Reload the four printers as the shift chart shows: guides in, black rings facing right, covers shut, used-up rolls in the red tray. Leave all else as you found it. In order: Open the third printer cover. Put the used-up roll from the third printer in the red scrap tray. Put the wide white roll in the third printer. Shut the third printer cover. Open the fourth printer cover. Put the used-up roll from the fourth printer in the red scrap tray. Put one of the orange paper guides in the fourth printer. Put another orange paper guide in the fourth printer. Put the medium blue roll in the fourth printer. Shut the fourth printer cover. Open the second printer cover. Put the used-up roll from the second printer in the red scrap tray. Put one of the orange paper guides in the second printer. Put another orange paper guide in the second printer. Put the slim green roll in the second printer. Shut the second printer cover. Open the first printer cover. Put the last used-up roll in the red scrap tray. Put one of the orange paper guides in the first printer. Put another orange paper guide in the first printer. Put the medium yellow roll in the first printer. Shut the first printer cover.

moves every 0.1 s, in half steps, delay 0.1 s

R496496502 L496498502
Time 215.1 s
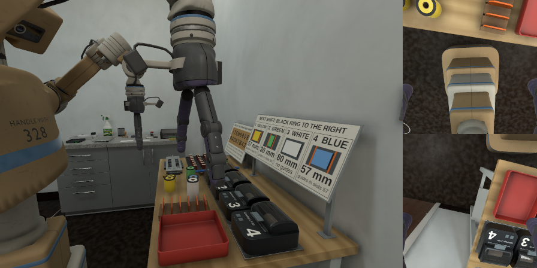C509 R497516314500600500463500593126t500426646i500574647e441440329 L446528399500600500537500407126t500575646i500426647e403449434

R496492502 L496494502
R496482502e504488496 L496482502e500486496
R496466502e506472499 L496466502e500470496
R496452502e506460497 L496454502e500458496
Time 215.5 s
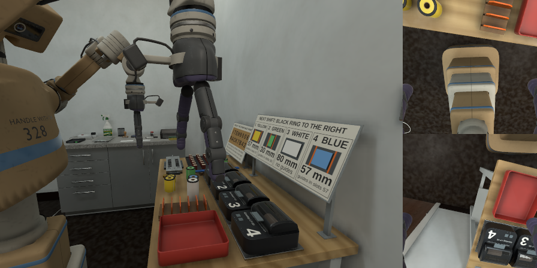C509 R496512314500600500463500593126t500426646i500574647e441437328 L446524399500600500537500407126t500575646i500426647e403445434

R496444502e505456492 L496444502e497454494
R498442500e503456490 L498442500e495452491
R498448500e505458492 L496448500e499456494
R496454502e505460494 L496454502e500460496
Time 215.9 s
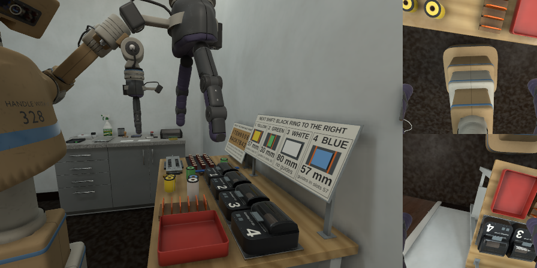C509 R497501314500600500463500593126t500426646i500574647e441427327 L446513398500600500537500407126t500575646i500426647e402435433

R496456502e504460496 L498456504e500460498
R496456502e504462496 L498456502e500460496
R496456502e506462497 L496458502e502460496
R496456500e506462497 L496456502e502460498
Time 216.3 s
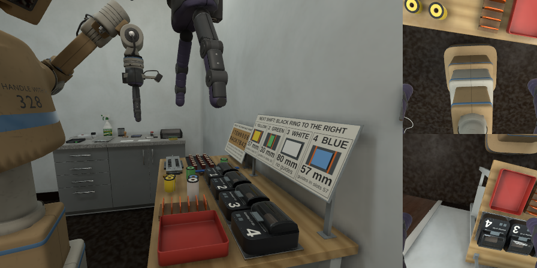C509 R497493314500600500463500593126t500426646i500574647e441419327 L446504399500600500537500407126t500575646i500426647e402426433

R496458500e506462499 L496458502e502460498
R496466502e508466503 L496468502e506466501
Re508482503 L496484502e506482501
hold
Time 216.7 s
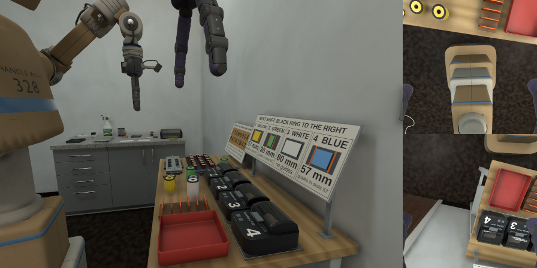C509 R496487314500600500463500593126t500426646i500574647e441412328 L446498399500600500537500407126t500575646i500426647e403419434

hold
hold
hold
hold
B503502503
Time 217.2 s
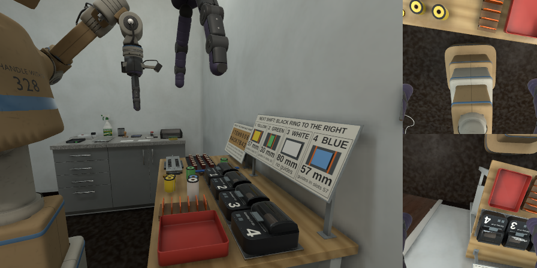C509 R496487314500600500463500593126t500426646i500574647e441412328 L446499399500600500537500407126t500575646i500426647e402419434

B510505508
B519510515
B526514521
R501496506 B532517526
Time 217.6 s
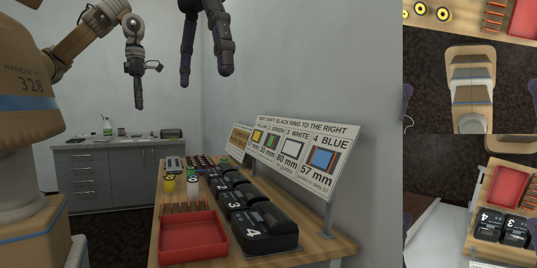C509 R500487320500600500461500592126t500426646i500574647e445412333 L448498403500600500539500408126t500575646i500426647e404420438

B537519530
B539521531
B540522532
B537520530
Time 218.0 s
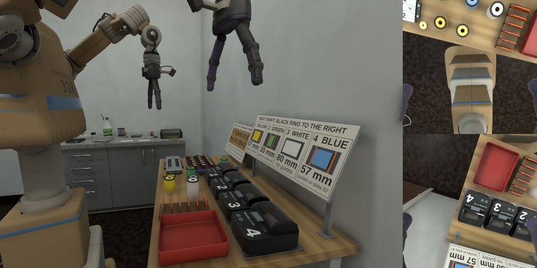C509 R517487348500600500453500588126t500426646i500574647e462412358 L457499426500600500547500412126t500575646i500426647e410419458

B532517527
B527514522
B520511516
R494498497 B511506509
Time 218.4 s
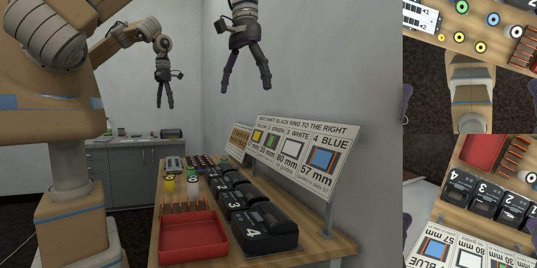C509 R527486370500600500447500584126t500426646i500574647e470412375 L462499444500600500554500416126t500575646i500426647e412419470

hold
hold
hold
hold
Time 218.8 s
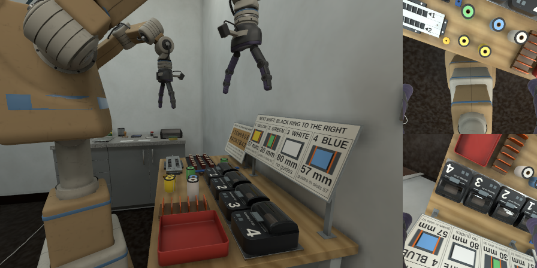C509 R527486373500600500446500584126t500426646i500574647e471412376 L462498446500600500554500416126t500575646i500426647e412419472

hold
hold
hold
hold
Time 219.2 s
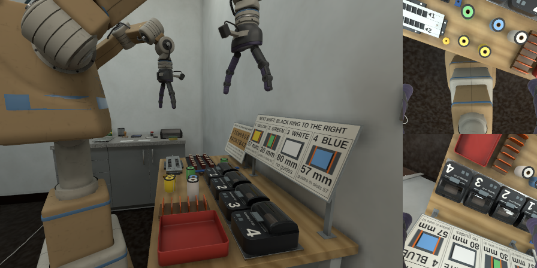C509 R528487373500600500446500584126t500426646i500574647e471412376 L462499446500600500554500416126t500575646i500426647e412419472

hold
hold
R508508481499472492500t500505500i500494500e504504502
R523518460500440484500t500512500i500488500e507512513
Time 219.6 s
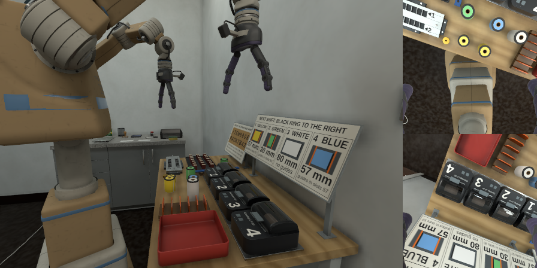C509 R528487373500600500446500584126t500426646i500574647e471412376 L462498446500600500554500416126t500575646i500426647e412419472

R533528441496414477500e516526522
R540532432491400473500t500510499i500490499e524536521
R542536426485392470500t500507500i500489500
R542536426479392470500t500506500i500489500
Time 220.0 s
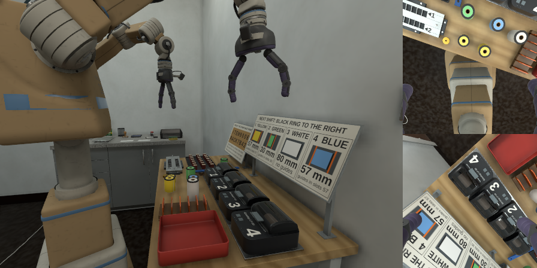C509 R536493360516599502407514534104t500439646i500560647e475418380 L462499446500600500554500416126t500575646i500426647e412420471

R543536424473394469500t500505500i500488500
R542536426469398468500t500506500i500489500
R542536426465400468500t500507500i500488500
R543536424461400468500t500508500i500488500
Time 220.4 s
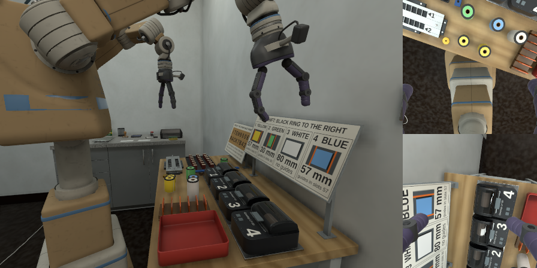C509 R547502345535594503416533457083t500446646i500546647e484427377 L462498446500600500554500416126t500575646i500426647e412419472

R542536426455402469500t500508500i500488500e549542459
R544538426449404466500t500508500i500495500
R544536426445406466500t500508500i500495500
R545538424441408465500t500508500
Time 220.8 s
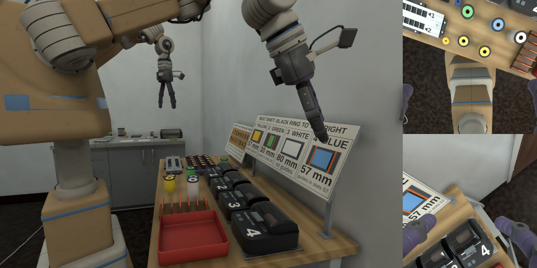C509 R556509331550587504463525410064t500455646i500535647e492433371 L462498446500600500554500416126t500575646i500426647e412419472

R542536426437414467500t500500499
R542536426434418464500t500507499i500487497
R544536428430420464500t500505500i500499500
R544538426425422466500t500505500
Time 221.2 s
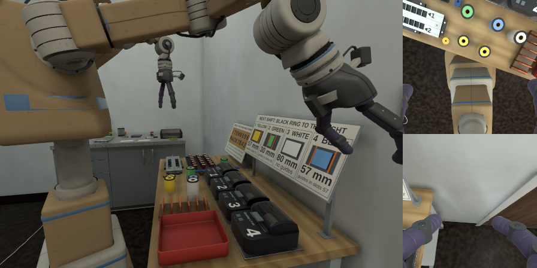C509 R567518314568573505533476408050t500462645i500528646e502451356 L462498446500600500554500416126t500575646i500426647e412419472

R545538424421426465500t500502500i500506501
R545540424418430463500t500501500
R542540430413434464500
R537538440411438466500
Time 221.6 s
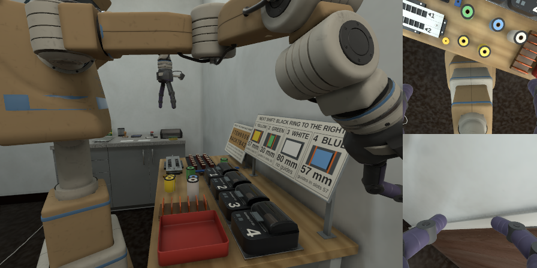C509 R578526298581559507557426463050t500466646i500533647e504470343 L462498446500600500554500416126t500575646i500426647e412419472

R522536466415444472500
R507534489420452477500e490554501
R498520502449472486500
R496506504479490494500
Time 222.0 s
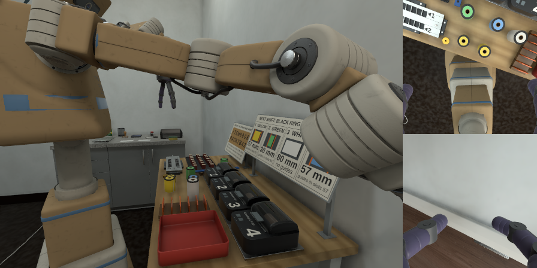C509 R583534292587548508544416531050t500466646i500533646e502482341 L462498446500600500554500416126t500575646i500426647e412419472

hold
hold
hold
hold
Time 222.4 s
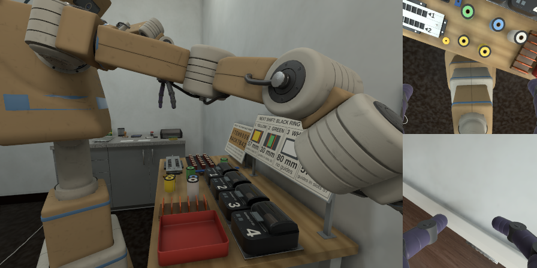C509 R583535292588548507542417535050t500466646i500533646e502482342 L462498446500600500554500416126t500575646i500426647e412419472

R496494502
R494490503
hold
hold
R496496500
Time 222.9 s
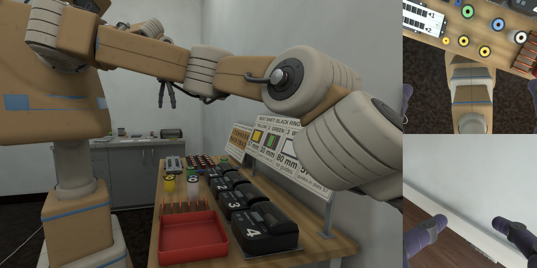C509 R583534292588548507542416535050t500466646i500533646e502482343 L462498446500600500554500416126t500575646i500426647e412419472

hold
R491496505498498500500
R479496524488494503500e494520536
R465498546477488506500e485540565
R443500576463478506500e465566595
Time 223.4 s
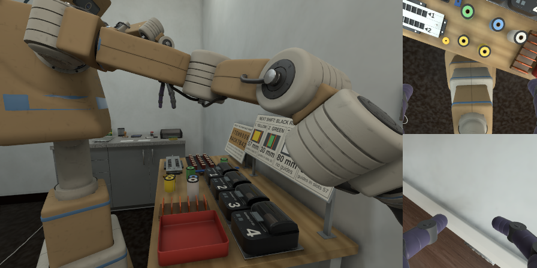C509 R579534297586550507542421544050t500466646i500533646e500486350 L462498446500600500554500416126t500575646i500426647e412419472

R429502595455472509500
R420504608451466511500
R422504606451464509500
R422504604453464509500
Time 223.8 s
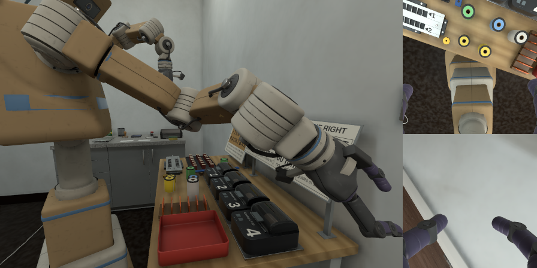C509 R564535317581558507534444575050t500466646i500533646e485506370 L462498446500600500554500416126t500575646i500426647e412419472

R422502606453462511500
R426504604456464511500
R432508609462464512500
R439514612472468515500
